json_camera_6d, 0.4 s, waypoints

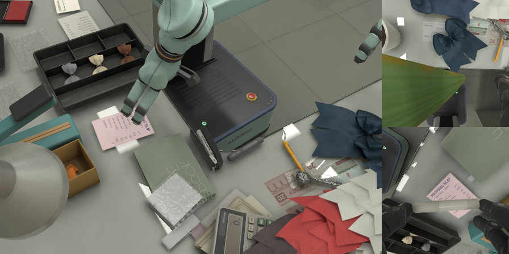R -107 -72 941, -35 46 81, -42 70 -58, 102, tips 0 -64 176, 15 63 178, -15 59 178. L 446 -199 882, -5 59 81, -81 45 -38, 152, tips 0 92 177, 15 -91 178, -15 -91 178. Camera 838, 5 -59 -81
{"right": {"position": [-0.107, -0.072, 0.941], "rotation": [0.834, 0.549, 0.049, -0.424, 0.697, -0.578], "gripper": 0.102, "thumb": [0.000, -0.064, 0.176], "index": [0.015, 0.063, 0.178], "middle": [-0.015, 0.059, 0.178]}, "left": {"position": [0.446, -0.199, 0.882], "rotation": [0.590, 0.669, -0.453, -0.806, 0.455, -0.379], "gripper": 0.152, "thumb": [0.000, 0.092, 0.177], "index": [0.015, -0.091, 0.178], "middle": [-0.015, -0.091, 0.178]}}

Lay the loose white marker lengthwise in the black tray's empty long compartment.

{"right": {"position": [-0.176, -0.150, 1.012], "rotation": [0.548, 0.823, -0.150, -0.791, 0.450, -0.415], "gripper": 0.099, "thumb": [0.000, -0.062, 0.176], "index": [0.015, 0.058, 0.178], "middle": [-0.015, 0.060, 0.178]}, "left": {"position": [0.445, -0.199, 0.882], "rotation": [0.590, 0.668, -0.454, -0.806, 0.454, -0.379], "gripper": 0.152, "thumb": [0.000, 0.092, 0.177], "index": [0.015, -0.091, 0.178], "middle": [-0.015, -0.091, 0.178]}}
